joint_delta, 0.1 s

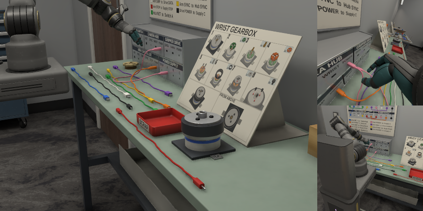R joints -79 48 -55 99 -14 46 144, 516 157 953, 54 4 -84, 6 -100 -1, 11, tips 13 23 104, 13 56 105, 5 38 61. Torso joints 566. Base. Camera -57 -1496 1224, 35 89 -30, 93 -38 -4

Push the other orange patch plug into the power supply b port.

R513413476619439390388500t500500500i500500500m500500500 B500500500
